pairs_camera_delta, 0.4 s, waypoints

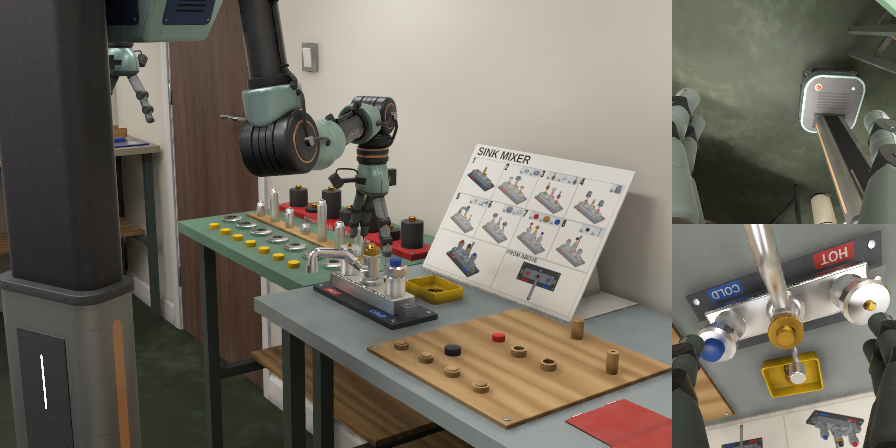R 69 28 1580, 0 97 24, -32 -23 92, 126, tips 0 -75 145, 12 74 147, -12 74 147. L -474 -245 1865, 0 97 24, 87 12 -48, 126, tips 0 75 145, 12 -74 147, -12 -74 147. Base. Camera 531, 0 -97 -24

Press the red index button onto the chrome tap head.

R: position x=+29 y=-20 z=-35 rotation rx=-0.1 ry=+2.9 rz=+0.6 grip=-30 thumb thumb_x=+0 thumb_y=+17 thumb_z=+0 index index_x=+0 index_y=-21 index_z=+0 middle middle_x=+0 middle_y=-20 middle_z=+0 | L: position x=+0 y=+0 z=+0 | base forward=+0 left=+0 turn_left=+0.0
